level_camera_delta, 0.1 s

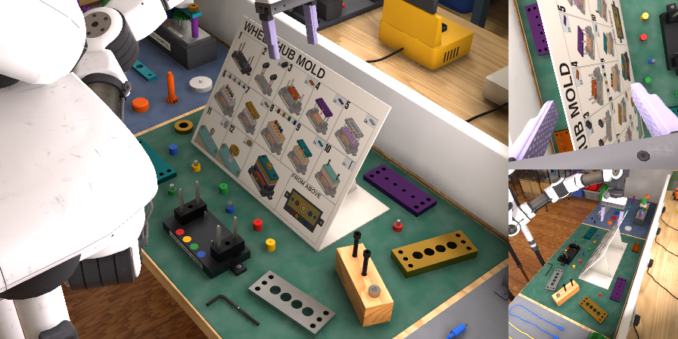R 72 676 1176, 16 96 -23, -79 -1 -62, 82. Base. Camera 1861, 0 64 77, 100 0 0

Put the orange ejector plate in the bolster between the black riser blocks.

R500501502500500500500 B524533500
